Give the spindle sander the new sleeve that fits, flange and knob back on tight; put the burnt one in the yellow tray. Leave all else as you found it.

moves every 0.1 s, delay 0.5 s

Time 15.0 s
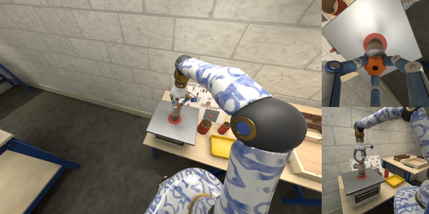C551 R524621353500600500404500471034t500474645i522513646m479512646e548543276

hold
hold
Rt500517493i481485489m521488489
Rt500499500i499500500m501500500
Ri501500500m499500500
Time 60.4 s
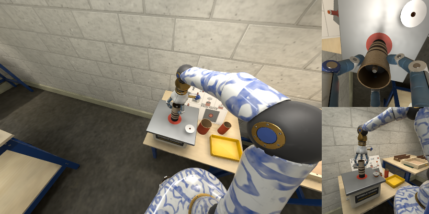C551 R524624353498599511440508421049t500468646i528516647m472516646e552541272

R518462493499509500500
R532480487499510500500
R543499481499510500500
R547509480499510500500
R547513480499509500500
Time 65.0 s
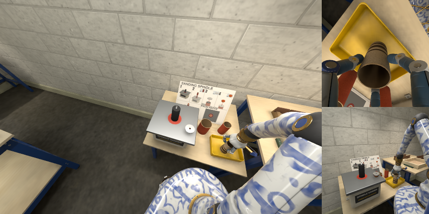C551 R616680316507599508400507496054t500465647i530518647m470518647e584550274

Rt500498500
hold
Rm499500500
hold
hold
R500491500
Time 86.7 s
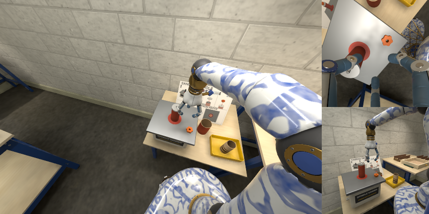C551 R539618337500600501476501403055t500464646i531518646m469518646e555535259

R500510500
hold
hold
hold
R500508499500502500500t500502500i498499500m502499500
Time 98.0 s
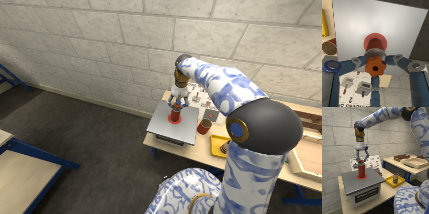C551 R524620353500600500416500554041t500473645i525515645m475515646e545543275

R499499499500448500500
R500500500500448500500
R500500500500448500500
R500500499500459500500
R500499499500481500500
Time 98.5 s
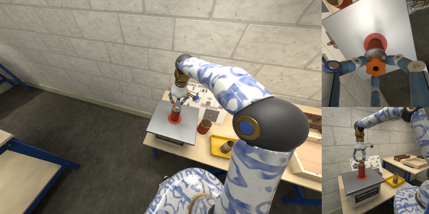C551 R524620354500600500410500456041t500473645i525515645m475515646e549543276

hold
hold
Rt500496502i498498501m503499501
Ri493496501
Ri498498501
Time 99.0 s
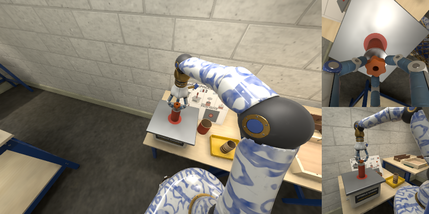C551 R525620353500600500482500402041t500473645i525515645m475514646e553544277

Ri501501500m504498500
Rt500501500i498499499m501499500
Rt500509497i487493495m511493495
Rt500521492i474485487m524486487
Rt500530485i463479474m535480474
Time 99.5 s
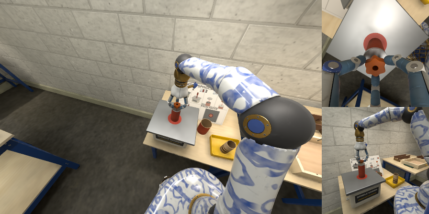C551 R524619353500600500486500401040t500470646i524513647m476514647e553544278

Rt500530484i462478471m537479472
hold
R500499500500512500500
R500499500500533500500t500528485
R500499500501547500500
R500499500501551500500
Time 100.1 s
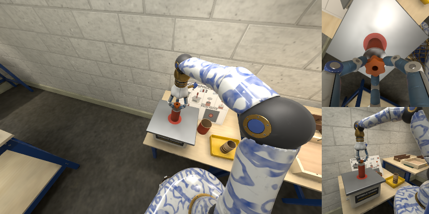C551 R524620353500600500486500401034t500474645i521513646m479512646e553544278

R501499500500551500500
R501499500500552501500
R501499500500552500500
R501499500500552500500
R501499500500552500500
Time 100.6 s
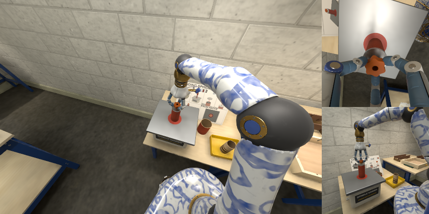C551 R524620353500600501437501422034t500474645i522512646m479512646e551544277

R501499499500552500500
R500499499500551500500
R500499499500551500500
R500499499500552500500e490500498
R500499499500552500500
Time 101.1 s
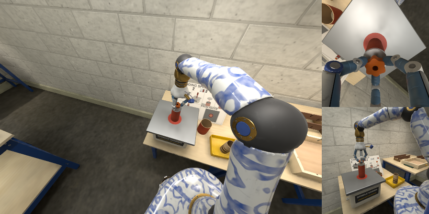C551 R524620353500600500401500511034t500475645i522512646m479513646e547543276

R500499499500552500500i461480471m536479473
R500499499500551500500
R500499499500551500500
R500499500500551500500
R500499500499551500500
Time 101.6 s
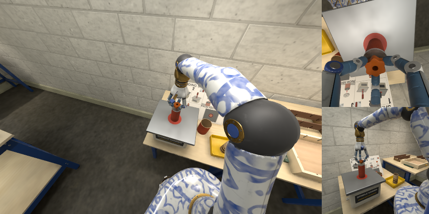C551 R524620353500600500456499590034t500474645i522512646m479512646e543543275

R500499500499552500500
R500499500500552500500
R500499500500552500500
R500499500500552500500
R500499500500551500500e489501498
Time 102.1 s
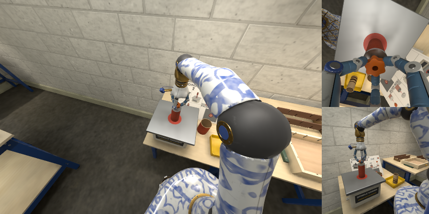C551 R524620353500600500551500586034t500474645i521512646m479512646e539543274

R500499500500551500500
R500499500500552500500
R500499500500552500500
R500499501499551500500
R500499501499539500500
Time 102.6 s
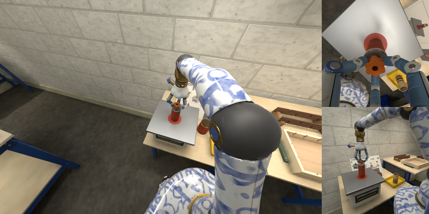C551 R524620353500600500600500503034t500474645i521512646m479512646e536543273

R500499501500518500500
hold
hold
Rt500521490i469484481m529484482
Rt500508497i488494495m511494495
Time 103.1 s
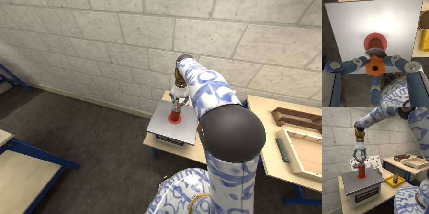C551 R524620353500600500559500419034t500475645i521513646m479512646e531544273

Rt500499500i500500501m500500501
Rt500499500i501500500m499500500
Rt500498500i501500500m499500500
Rt500498500i501500499m499500499
Rt500497500i502501499m499500499
Rt500499500m499500499
hold
Rt500501500
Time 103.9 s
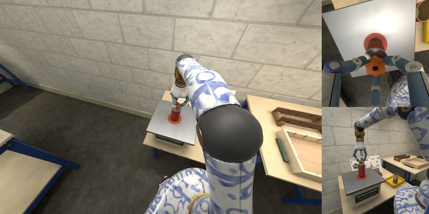C551 R524620353500600500552500414039t500473645i523514647m476514647e530544273

R500499499500497500500
R500499499500478500500
R501500500500458500500t500499500i502501500m498501500
R500500500501450500500t500498501i502501501m498501501
R500500500501448500500
R500500500500448500500t500498501
R500500500500448500500i501500500m499501500
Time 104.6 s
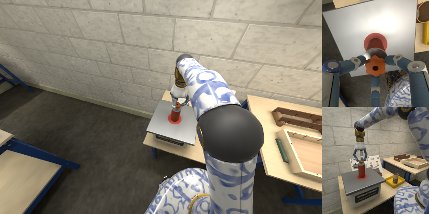C551 R524620353500600500558500418042t500471645i525515646m475514646e530544273

R500499500500448500500t500499500
R500499499500449500500
R500500500500449500500
R500500500500448500500
R500500500500448500500
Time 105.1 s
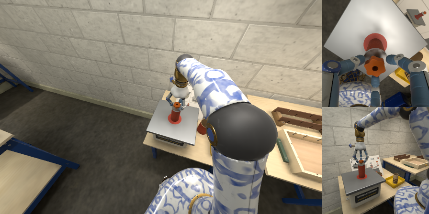C551 R524620353500600500600500502047t500469646i527516647m473516647e535543273

R500500500500449500500
R500500500500448500500
R500500500500448500500
R500500500500449500500e503500501
R501500500500449500500
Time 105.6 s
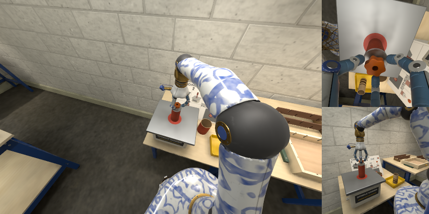C551 R524620353500600501552499585048t500468646i528516646m472516646e539543274

R500500499500448500500
R500500500500448500500
R500499500500448500500
R500499500500448500500
R500500500500449500500
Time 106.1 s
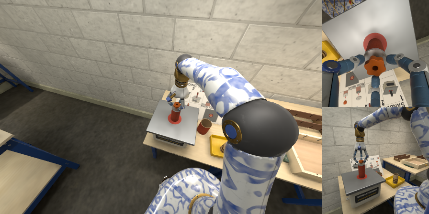C551 R524620353500600501456499590048t500468646i528516646m472516646e542543274

R500500500500449499500
R500500500500448500500
R500500499500452500500
R500500500500471500500
R500499500500490500500
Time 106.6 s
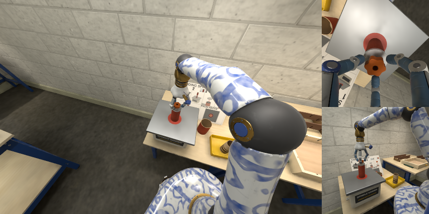C551 R524620353499600500401499511048t500468646i528516646m472516646e546543275

hold
Rt500502500i498499500m502499500
Rt500508500i493496500m507496500
Rt500503499i497498499m503498499
Rt500513495i484490493m516490493
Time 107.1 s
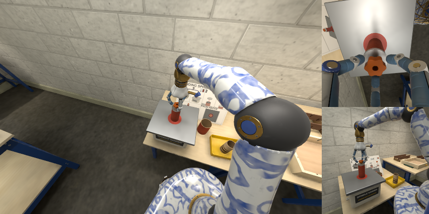C551 R524620353500600500421500439048t500468646i528516646m472516646e550544277

Rt500505498i494496498m506496498
Rt500517493i479488490m520488490
Rt500528487i467481479m532481480
Rt500531483i463479473m537479474
R500499500500504500500m536479474
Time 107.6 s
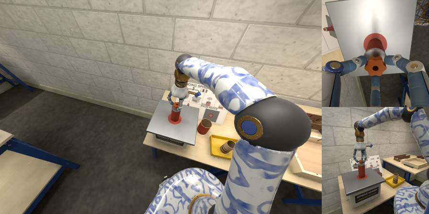C551 R524620353500600500421500439038t500473646i524514646m477514646e550543277

R500499499500523500500
R500499499500542500500
R499499500500550500500
R500499500500552500500
R500499500500552500500
R500499500500552500500
R500499500500553500500
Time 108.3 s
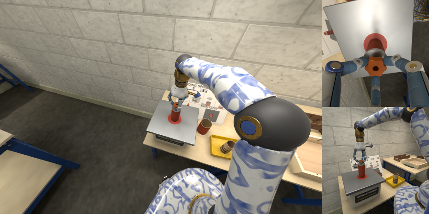C551 R525620353500600500412500452034t500475645i522512645m478513645e549543276

R500499500500552500500
R500499500500552500500e490499498
R500499500500552500500
R500499500500552500500
R500499500500552500500
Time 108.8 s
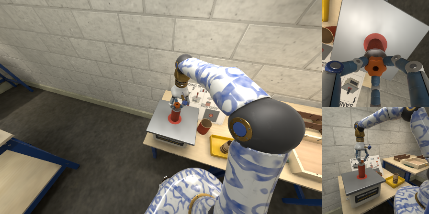C551 R525620353500600500412500547034t500475645i522513645m478513645e546543275

R500499500500552500500
R500499500500552500500
R500499500500551500500
R501499500500552500500
R501499500500552500500
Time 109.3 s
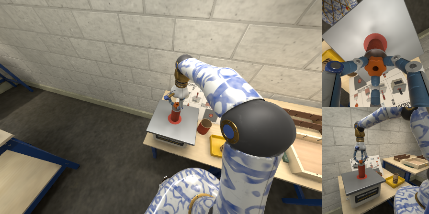C551 R524620353500600500493500600034t500475645i522513645m478513645e541543274

R500499500500552500500
R500499500500552500500
R501499500500552500500e490502499
R501499500500551500500
R501499500500552500500
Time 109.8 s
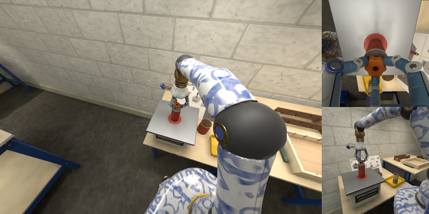C551 R524620353500600500580500560034t500475645i522513645m478513645e538543273

R501499500500552500500
R500499500499548500500
R500499500500529500500
R500499500500510500500
hold
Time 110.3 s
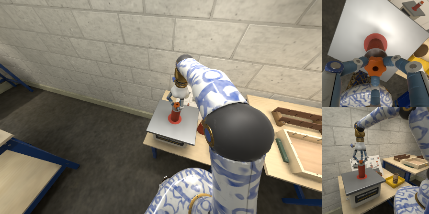C551 R524620353500600500593500464034t500475645i522513645m478513645e533543273

hold
Rt500516494i480488490m521489490
Rt500499500i500499500m501500500
Ri501500500m499500500
Rt500499500i501500500m499501500
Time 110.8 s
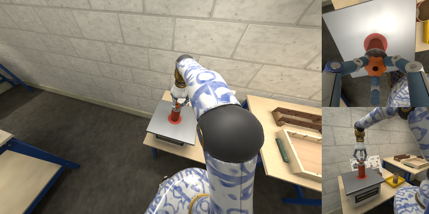C551 R524620353500600500551500414034t500475645i521513645m478513645e530544273

Rt500499500i501500500m499501500
Rt500498500i501501500
Rt500498499m499501499
Ri501500499
Rt500500499
Rt500500501i502500500m499500500
R501499500500488500500t500498501i502501501m499501501
R501499500501467500500i502501501
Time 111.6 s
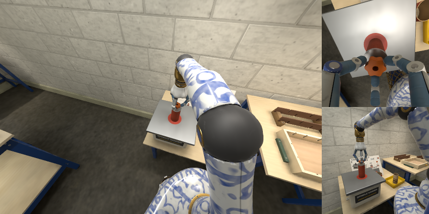C551 R524620353500600500551500414041t500472646i524515646m475514646e530544273

R500500499501454500500t500498501i502501501m499501501
R500500499500450500500
R499500500500448500500
R500500500500449500500t500499500m499500500
R500500500500449500500
R500499500500448500500
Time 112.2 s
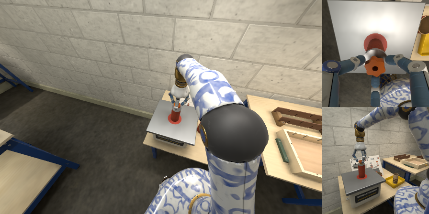C551 R525620353500600501576501436045t500469646i526516646m473516646e532544273

R500499500500449500500
R500500500500449500500
R501500500500449500500
R500500499500449500500
R500500499500449500500e503500501
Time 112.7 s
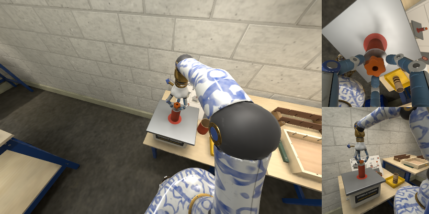C551 R524620353500600500596500529048t500468646i527516647m472516646e536543273

R500500500500449500500
R500500500500449500500
R500500500500449500500
R500500500500449500500
R500500500500449500500
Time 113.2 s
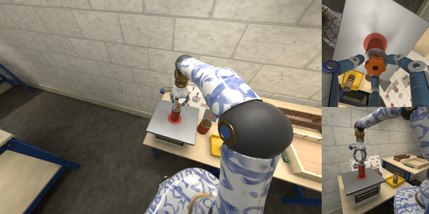C551 R524620353500600501528499596048t500468646i527516647m472516646e540543274

R500500500500449500500
R500500500500449500500
R500500500500449500500
R501499500500449500500
R500499500500449500500
